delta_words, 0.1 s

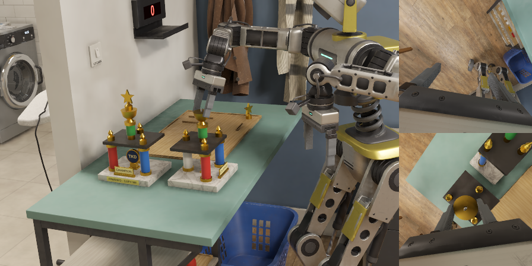R -22 562 1772, -29 94 -18, -51 0 86, 52. L 274 564 1386, 0 100 0, -26 0 96, 110. Base. Camera 793, -2 34 94, 100 5 0

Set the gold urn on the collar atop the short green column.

R right 0 tipaway 0 open 19 L right 0 B500500500
